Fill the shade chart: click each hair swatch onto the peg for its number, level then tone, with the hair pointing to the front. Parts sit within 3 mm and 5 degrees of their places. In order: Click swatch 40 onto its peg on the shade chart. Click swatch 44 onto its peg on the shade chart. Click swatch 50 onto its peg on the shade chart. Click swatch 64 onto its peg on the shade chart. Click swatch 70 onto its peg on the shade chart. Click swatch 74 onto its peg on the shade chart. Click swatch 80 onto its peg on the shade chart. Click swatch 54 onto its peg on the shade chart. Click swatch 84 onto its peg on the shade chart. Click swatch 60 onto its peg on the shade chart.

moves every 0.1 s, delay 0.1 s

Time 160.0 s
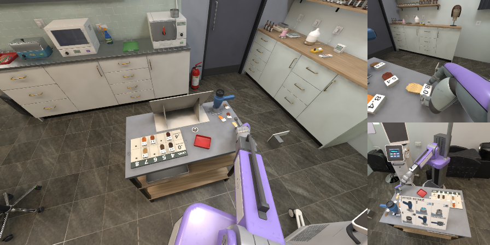C550 R603700406480581555594500534007t515529621i515569623m507532575r492528568l484530559e581654343 E520550

R499489499
R497478498500501500500m500500497r500500497
R485470493
R471468488
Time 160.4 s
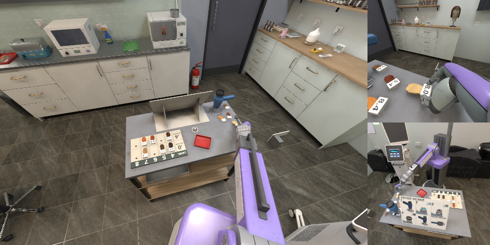C550 R602695405480581555594500533007t515529621i515569623m507532572r492528565l483531557e580650343 E520550

R459473482
R452483480
R449491481500501500500
R447496484
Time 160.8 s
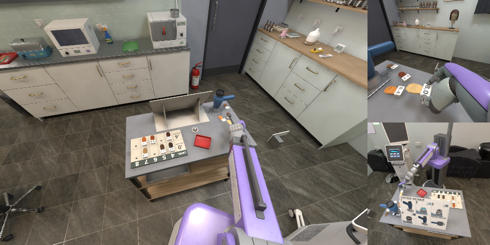C550 R585686399481581555595500532007t514529621i515569623m507532571r492528565l483531556e568642336 E520550

R447498491
R446500497
R445500499500500501500
R443500497
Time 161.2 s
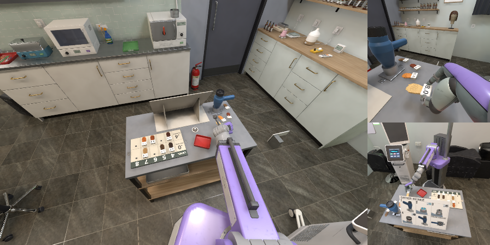C550 R564685396482581556595500531007t514529621i515569623m507532571r492528565l483531556e550641332 E520550

R442499493
R442500491500500500500
R451500490
R462500490500500501500
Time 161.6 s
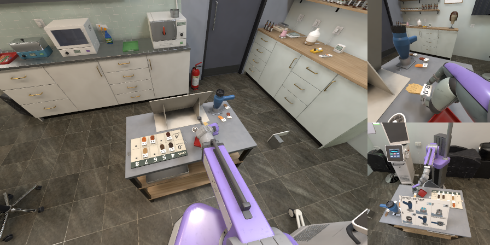C550 R541685393483581556595499530007t514529621i515569623m507532571r492528565l483531556e532641330 E520550

R469499491500500501500
R470499491
R470499490
R471500488500500501500
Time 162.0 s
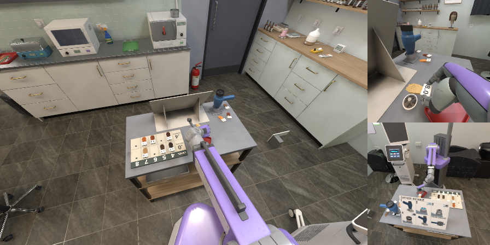C550 R528685390483581556595500530007t514529621i515569623m507532571r492528565l483531556e521641328 E520550

R472500487
R471500487
R471499486500500500500t507539480m500501499r500501498
R472499485
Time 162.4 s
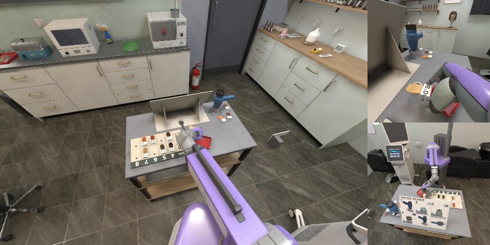C550 R517685385482580557596500529007t514529621i515569623m507532571r492528564l483531556e511641324 E520550

R473499485
R472499484
R464500477500501501500
R456500469
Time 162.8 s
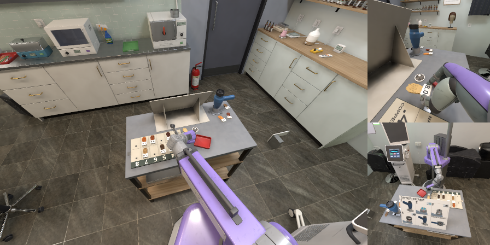C550 R505685379483580557596500529007t515529621i515569623m507533570r492529564l483531556e502641319 E520550

R453500464
R455499462
R458499461500501500500
R461500462
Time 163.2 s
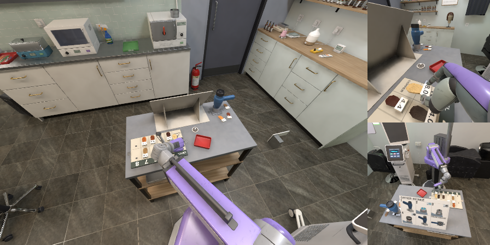C550 R487685365483580558596500528007t515529621i515569623m507533570r492529564l483531556e488641309 E520550

R458500466
R454500471
R450500476499500501500
R449500478
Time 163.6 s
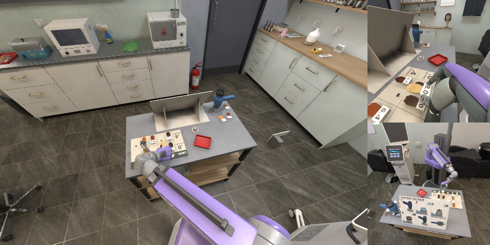C550 R470685352484580558596499527007t515529621i515569623m507533570r492529564l483531556e473642299 E520550

R448500479
R447501478500501500500
R448503479
R452506481
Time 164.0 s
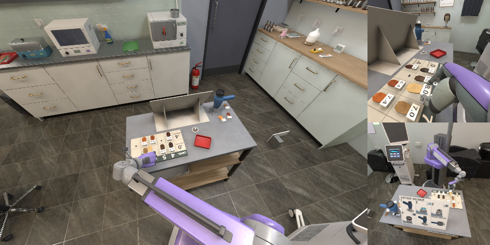C550 R449685344485580559597499526007t515529621i515569623m507533570r492529564l483531556e455642293 E520550

R461510485499500501500
R471513488
R484514493
R495513497
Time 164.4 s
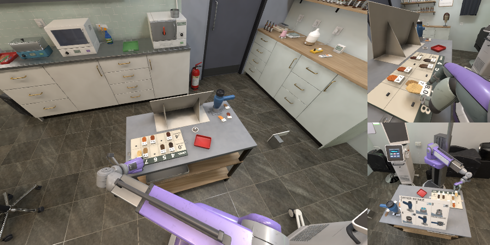C550 R434690338485580558597500525007t515529621i515569623m507533570r492529564l483531556e439646289 E520550

R500508500
hold
hold
hold
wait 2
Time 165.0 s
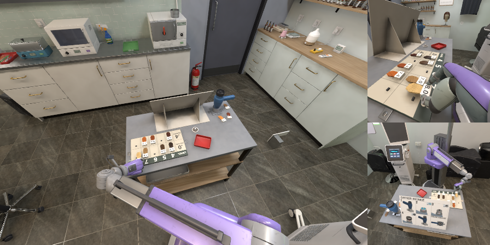C550 R433693338485580558597500525007t515529621i515569623m507533570r492529564l483531556e438649288 E520550

hold
hold
hold
R502499501
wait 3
R496499505
R491499511
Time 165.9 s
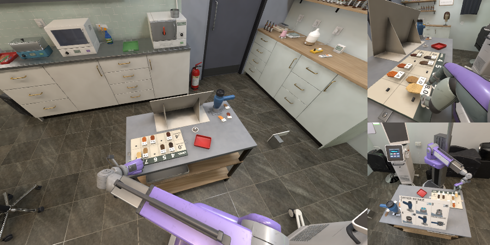C550 R434693338485580558597500525007t515529621i515569623m507533570r492529564l483531556e438648289 E520550

R487500514
R487501513
R490503510500500499500
R493505508
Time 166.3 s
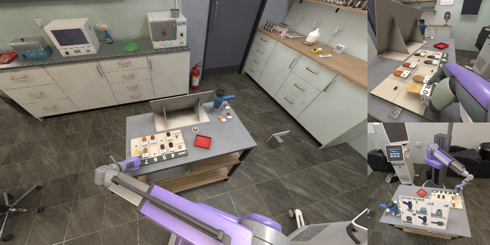C550 R429693342485580558597500525007t515529621i515569623m507533570r492529564l483531556e433649293 E520550

R497506505
R499505502
R501503500
R501502499
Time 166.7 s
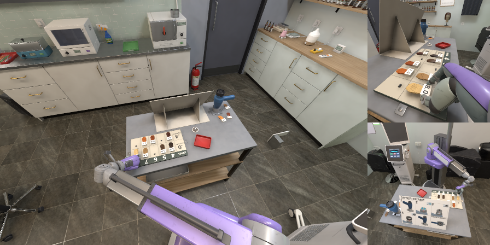C550 R427695345486580558597499525007t515529621i515569623m507533570r492529564l483531556e431651295 E520550

R501502499
R501503500
R501503500
R501504500
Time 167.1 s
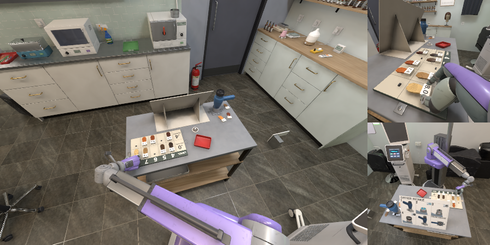C550 R427696345486580558597499525007t516529621i515569623m507533570r492529564l483531556e430652295 E520550

hold
hold
Rt502538480
hold
